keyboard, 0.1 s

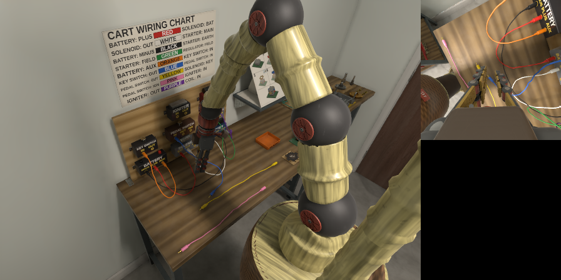R -43 753 702, -17 98 -11, -31 5 95, 21. Camera 1833, 1 65 76, 100 -1 0

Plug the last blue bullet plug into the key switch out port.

> d13 f10 s4 q6
